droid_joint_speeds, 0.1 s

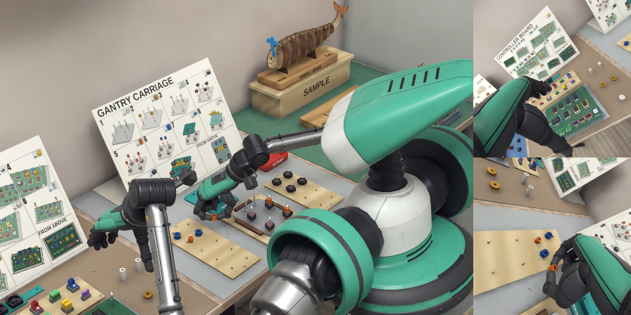R joints 83 38 -85 99 66 -52 19, 539 -24 880, 1 0 -100, 70 72 1, 2, tips 18 34 106, 19 57 108, 6 45 65, -10 43 57, -22 41 52. L joints -12 73 61 131 85 -98 25, 363 380 1116, 0 0 -100, -100 0 0, 96, tips 15 12 123, 21 -106 124, 4 -106 125, -13 -107 122, -28 -104 102. Torso joints 236. Base. Camera -592 1088 2065, 58 -61 -53, -73 -68 -1

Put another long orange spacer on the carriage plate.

[-0.05, 0.75, 0.08, 0.88, -0.03, -0.08, 0.13, 1.00, 0.000, 0.000, 0.000, 0.000, 0.000, 0.000, 0.000, 0.000, 0.000, 0.000, 0.000, 0.000, 0.000, 0.000, 0.000, 0.00, 0.01, 0.00, 0.00, 0.00, 0.00, 0.01, 0.00, 0.000, 0.000, 0.000, 0.000, 0.000, 0.000, 0.000, 0.000, 0.000, 0.000, 0.000, 0.000, 0.000, 0.000, 0.000, 0.000, 0.000, 0.000, 0.00]
